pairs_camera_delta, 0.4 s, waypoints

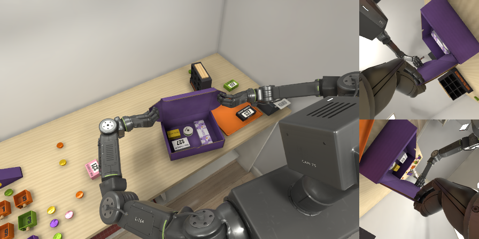R 186 -101 942, -82 -34 47, -56 66 -51, 2, tips 13 35 101, 18 47 104, 3 52 103, -11 53 101, -23 51 92. L -113 -31 894, 41 -63 66, -91 -32 26, 5, tips 13 -29 103, 17 -44 104, 3 -50 105, -10 -50 102, -23 -48 91. Base. Camera 865, -2 -62 -79

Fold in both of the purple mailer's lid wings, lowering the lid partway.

R: position x=-4 y=+4 z=-3 rotation rx=+0.0 ry=+0.9 rz=+1.1 grip=-2 thumb thumb_x=+5 thumb_y=+29 thumb_z=-18 index index_x=-2 index_y=-24 index_z=-13 middle middle_x=+1 middle_y=-11 middle_z=-4 ring ring_x=+1 ring_y=-3 ring_z=-1 little little_x=+0 little_y=-4 little_z=-1 | L: position x=+6 y=+2 z=-2 rotation rx=+0.0 ry=-0.5 rz=-0.7 grip=-5 thumb thumb_x=+5 thumb_y=-35 thumb_z=-20 index index_x=-1 index_y=+21 index_z=-13 middle middle_x=+1 middle_y=+14 middle_z=-7 ring ring_x=+0 ring_y=+5 ring_z=-2 little little_x=+0 little_y=+1 little_z=+0 | base forward=+0 left=+0 turn_left=+0.0
